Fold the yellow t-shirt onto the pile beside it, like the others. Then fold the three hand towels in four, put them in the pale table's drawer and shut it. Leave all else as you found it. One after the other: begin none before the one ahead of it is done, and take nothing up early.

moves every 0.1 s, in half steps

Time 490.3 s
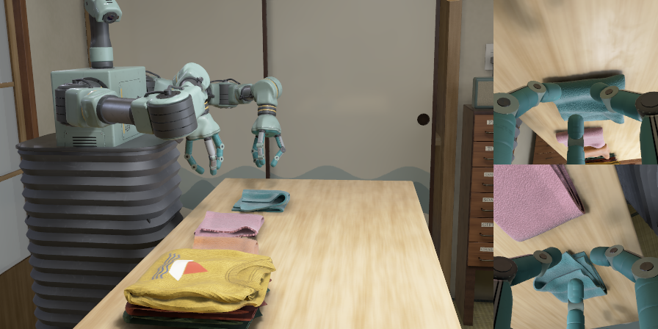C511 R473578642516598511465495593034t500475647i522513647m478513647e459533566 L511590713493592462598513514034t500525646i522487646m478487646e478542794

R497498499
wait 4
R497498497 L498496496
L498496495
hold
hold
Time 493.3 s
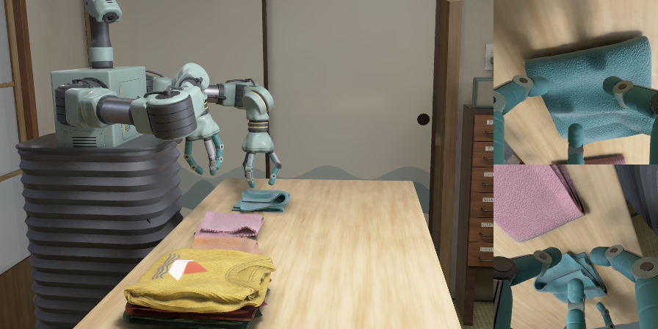C511 R473578641516598511465495593034t500475647i522513647m478513647e458533566 L505600688498600494600503508062t500539646i533481646m466481646e497540761

L492530482511502495500
L494524487507502497500
L494518492505502498500
hold
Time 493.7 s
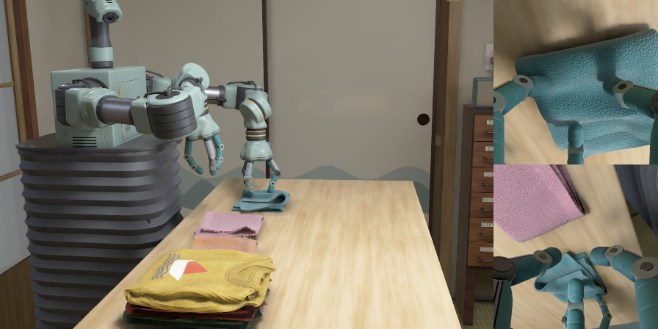C511 R473578641516598511465495593034t500475647i522513647m478513647e458533566 L504604685500600500600500507062t500539646i533481646m466481646e498542755

L497502497
hold
hold
L498498501
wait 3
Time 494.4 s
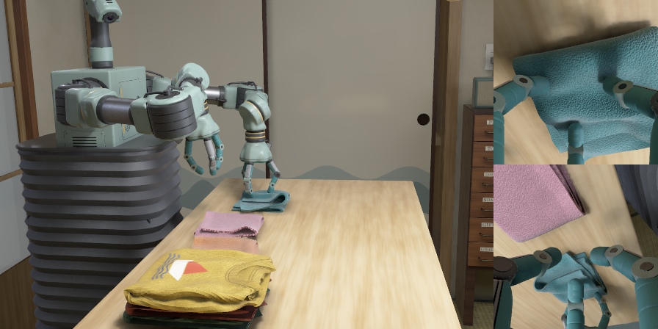C511 R473578641516598511465495593034t500475647i522513647m478513647e458533566 L504605685500600500600500507062t500539646i533481646m466481646e498542754

L499498503
hold
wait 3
L496502502
L496508502
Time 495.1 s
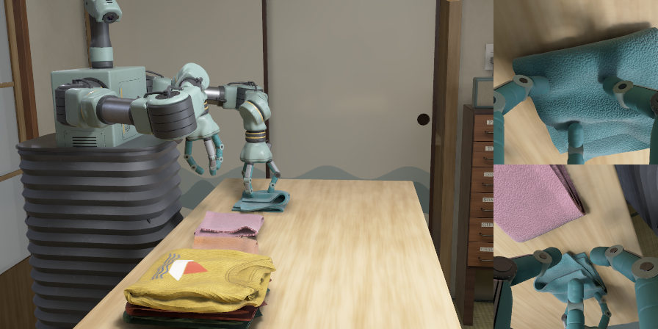C511 R473578641516598511465495593034t500475647i522513647m478513647e458533566 L504605685500600500600500507062t500539646i533481646m466481646e498542755

L496512502
L498512501
L498508501
Li501499501m500500501
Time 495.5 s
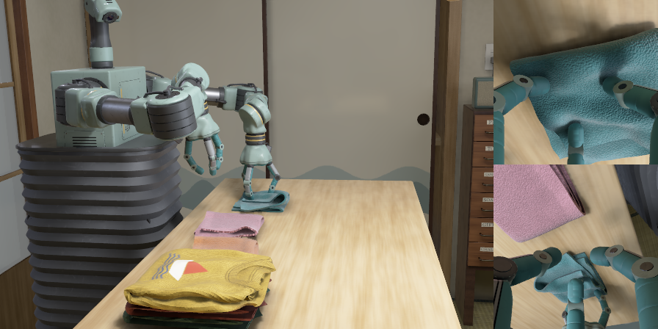C511 R473578641516598511465495593034t500475647i522513647m478513647e458533566 L504607685500600500600500507061t500539646i533481646m466481646e498543755

L498500501t500500501
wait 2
Lt500502500i503498500m497498500
Lt500503500i504497500
L497498499t500504500i505497500m495497500
Lt500505500i506496500m494497500
L497500497t500506500i506496500m494496500
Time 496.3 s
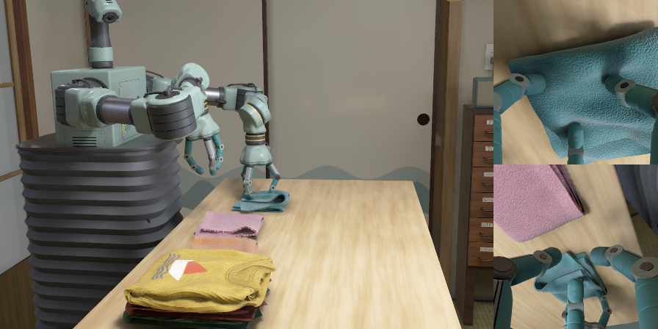C511 R473578641516598511465495593034t500475647i522513647m478513647e458533566 L504607685500600500600500507069t500543647i538478646m463479646e498543754

L497500497t500507499i507495500m493496500
L497500497t500508499i507496500m492495500
L497498497t500508500i507496500m492495500
L495498498t500509500i507496500m491495500
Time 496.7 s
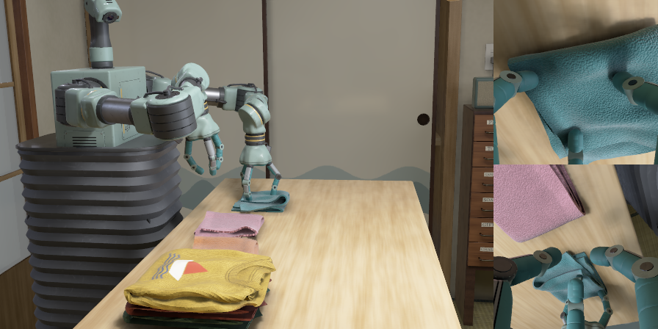C511 R473578641516598511465495593034t500475647i522513647m478513647e458533566 L504607684500600500600500507085t500550646i544475646m457475646e498543754

L495498498i506496500m492496500
L497498497t500507500i505496500m491495500
L496500495
Lt500506500i504497500m493496500
